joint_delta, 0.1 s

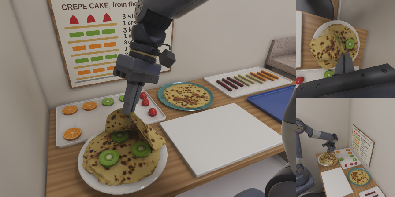R joints 7 20 97 26 73 -27, 421 49 171, -8 43 -90, -15 89 44, 3. Torso joints 507. Base. Camera 107 256 437, 64 -55 -53, -65 -76 -1

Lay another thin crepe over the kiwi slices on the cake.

R445494527471440551501 B500500500
